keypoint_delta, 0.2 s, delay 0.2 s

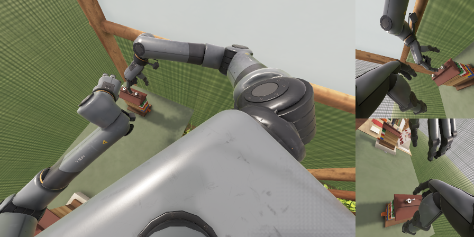R -213 510 424, 0 100 0, -89 0 -46, 52, tips 17 0 124, 28 93 125, 6 44 75, -13 40 67. L -274 406 298, -54 81 25, -13 22 -97, 74, tips 17 -3 124, 28 -92 125, 6 -94 125, -17 -94 121. Base. Camera 728, 0 91 42, 100 0 0

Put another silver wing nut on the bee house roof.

R500500500496501498504501502t500501500i500500500m500500500r500500499 L559594488426429515472461517t500503500i500499500m500500500r500500500 B500500500
